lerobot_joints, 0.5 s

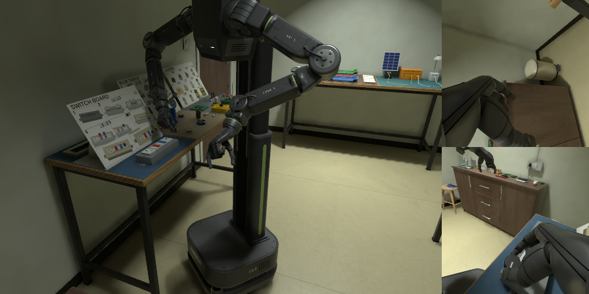R joints 55 59 -123 107 -11 8 90, 243 -145 89, -41 34 -84, 63 78 1, 11, tips 13 22 104, 13 54 105, 5 38 53, -9 35 47, -18 35 43. L joints -53 53 -4 129 -26 -51 45, 262 378 138, 9 50 -86, -98 18 0, 43, tips 12 -1 104, 13 -77 105, 6 -37 62, -8 -34 55, -18 -33 50. Torso joints 920. Base. Camera 658 1122 567, -43 -81 -40, -88 47 -1
{"right_j1.pos": 55.1, "right_j2.pos": 58.6, "right_j3.pos": -123.4, "right_j4.pos": 106.7, "right_j5.pos": -11.1, "right_j6.pos": 7.7, "right_j7.pos": 89.5, "right_grip.pos": 14, "right_thumb_x.pos": 12.5, "right_thumb_y.pos": 22.0, "right_thumb_z.pos": 104.3, "right_index_x.pos": 12.7, "right_index_y.pos": 53.7, "right_index_z.pos": 104.8, "right_middle_x.pos": 5.3, "right_middle_y.pos": 37.8, "right_middle_z.pos": 53.0, "right_ring_x.pos": -8.9, "right_ring_y.pos": 35.4, "right_ring_z.pos": 46.6, "right_little_x.pos": -18.3, "right_little_y.pos": 35.0, "right_little_z.pos": 42.5, "left_j1.pos": -53.3, "left_j2.pos": 52.9, "left_j3.pos": -3.7, "left_j4.pos": 128.6, "left_j5.pos": -25.7, "left_j6.pos": -51.2, "left_j7.pos": 44.8, "left_grip.pos": 54, "left_thumb_x.pos": 12.4, "left_thumb_y.pos": -1.4, "left_thumb_z.pos": 104.2, "left_index_x.pos": 12.7, "left_index_y.pos": -77.4, "left_index_z.pos": 105.3, "left_middle_x.pos": 5.6, "left_middle_y.pos": -37.0, "left_middle_z.pos": 61.9, "left_ring_x.pos": -8.0, "left_ring_y.pos": -33.7, "left_ring_z.pos": 55.4, "left_little_x.pos": -17.7, "left_little_y.pos": -32.5, "left_little_z.pos": 50.3, "t1.pos": 920.1, "forward.pos": 0.0, "left.pos": 0.0, "turn_left.pos": 0.0}

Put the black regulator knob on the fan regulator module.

{"right_j1.pos": 71.6, "right_j2.pos": 39.5, "right_j3.pos": -137.6, "right_j4.pos": 93.5, "right_j5.pos": -26.2, "right_j6.pos": 31.0, "right_j7.pos": 97.2, "right_grip.pos": 0, "right_thumb_x.pos": 14.1, "right_thumb_y.pos": 40.6, "right_thumb_z.pos": 98.5, "right_index_x.pos": 15.8, "right_index_y.pos": 36.4, "right_index_z.pos": 98.3, "right_middle_x.pos": 5.3, "right_middle_y.pos": 37.8, "right_middle_z.pos": 53.0, "right_ring_x.pos": -9.1, "right_ring_y.pos": 35.6, "right_ring_z.pos": 46.5, "right_little_x.pos": -17.9, "right_little_y.pos": 35.0, "right_little_z.pos": 42.4, "left_j1.pos": -53.3, "left_j2.pos": 52.9, "left_j3.pos": -3.7, "left_j4.pos": 128.6, "left_j5.pos": -25.7, "left_j6.pos": -51.1, "left_j7.pos": 44.9, "left_grip.pos": 53, "left_thumb_x.pos": 12.4, "left_thumb_y.pos": -1.3, "left_thumb_z.pos": 104.1, "left_index_x.pos": 12.6, "left_index_y.pos": -77.5, "left_index_z.pos": 105.3, "left_middle_x.pos": 5.7, "left_middle_y.pos": -36.8, "left_middle_z.pos": 61.4, "left_ring_x.pos": -8.1, "left_ring_y.pos": -34.0, "left_ring_z.pos": 55.2, "left_little_x.pos": -18.0, "left_little_y.pos": -33.1, "left_little_z.pos": 49.7, "t1.pos": 920.3, "forward.pos": -0.1, "left.pos": 0.0, "turn_left.pos": 0.0}
